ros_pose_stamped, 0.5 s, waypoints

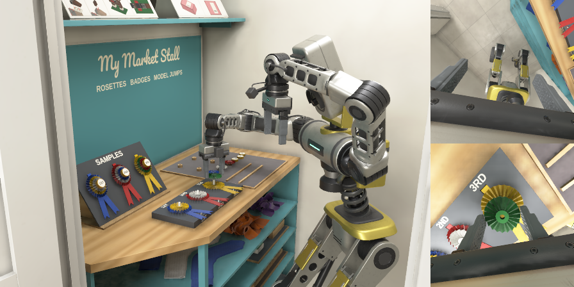R 402 -269 938, 0 0 -100, -95 -31 0, 58. L 313 135 1192, 0 0 -100, 0 -100 0, 110. Base. Camera 789 1347 1533, -23 -93 -27, -97 24 0
right_pose: {position: {x: 0.4022, y: -0.2685, z: 0.9379}, orientation: {x: 0.809, y: -0.588, z: 0.003, w: 0.001}}
right_gripper: {position: 0.0583}
left_pose: {position: {x: 0.3134, y: 0.1350, z: 1.1916}, orientation: {x: 1.000, y: 0.000, z: 0.000, w: 0.000}}
left_gripper: {position: 0.1100}
base: {forward: 0.0000, left: 0.0000, turn_left: 0.000}

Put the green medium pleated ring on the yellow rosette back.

right_pose: {position: {x: 0.4030, y: -0.2683, z: 0.9290}, orientation: {x: 0.809, y: -0.587, z: 0.003, w: -0.001}}
right_gripper: {position: 0.0575}
left_pose: {position: {x: 0.3135, y: 0.1352, z: 1.1917}, orientation: {x: 1.000, y: 0.000, z: 0.000, w: 0.001}}
base: {forward: -0.0002, left: 0.0000, turn_left: 0.000}
